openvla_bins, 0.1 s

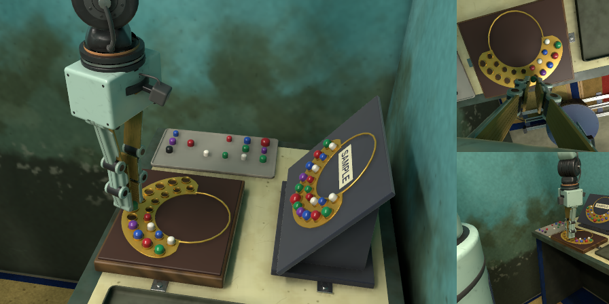R -166 68 905, -2 83 56, -50 48 -72, 13. Camera 639, 3 -83 -55

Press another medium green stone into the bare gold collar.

128 128 128 128 128 128 1
